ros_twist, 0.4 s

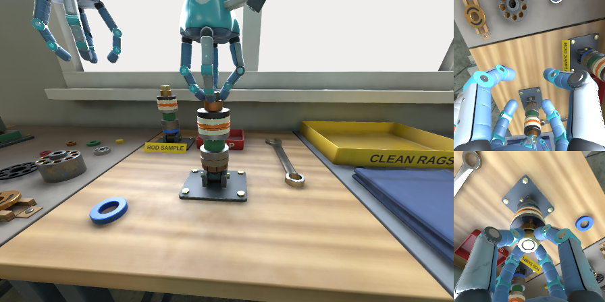R 460 30 186, 0 1 -100, 3 100 1, 19, tips 0 -17 122, 17 0 123, 0 15 123, -17 0 123. L 511 256 249, -1 0 -100, 87 50 -1, 53, tips 0 33 123, 33 0 123, 0 -33 123, -33 0 123. Base. Camera 170 1 211, 91 1 -41, 1 -100 0

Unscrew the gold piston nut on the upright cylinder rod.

right_twist: {linear: {x: 0.000, y: 0.000, z: 0.000}, angular: {x: -0.01, y: 0.00, z: 0.01}}
right_gripper: {position: 0.024}
right_thumb: {thumb_x: 0.000, thumb_y: -0.060, thumb_z: 0.034}
right_index: {index_x: 0.089, index_y: 0.000, index_z: 0.059}
right_middle: {middle_x: 0.000, middle_y: 0.083, middle_z: 0.058}
right_ring: {ring_x: -0.088, ring_y: 0.000, ring_z: 0.058}
left_twist: {linear: {x: 0.000, y: 0.000, z: 0.000}, angular: {x: 0.00, y: 0.00, z: 0.00}}
left_gripper: {position: 0.053}
left_thumb: {thumb_x: 0.000, thumb_y: 0.000, thumb_z: 0.000}
left_index: {index_x: 0.000, index_y: 0.000, index_z: 0.000}
left_middle: {middle_x: 0.000, middle_y: 0.000, middle_z: 0.000}
left_ring: {ring_x: 0.000, ring_y: 0.000, ring_z: 0.000}
cmd_vel: {linear: {x: 0.000, y: 0.000}, angular: {z: 0.000}}
